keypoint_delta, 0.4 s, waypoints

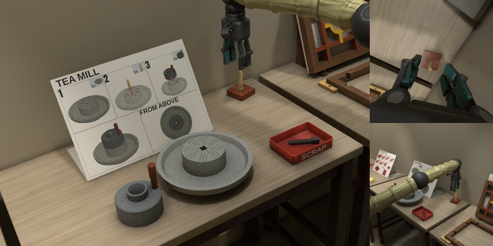R 107 719 1470, 0 100 0, -67 0 75, 56. Camera 858, -5 54 84, 100 9 0

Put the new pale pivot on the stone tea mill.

R498565502488500514512500487
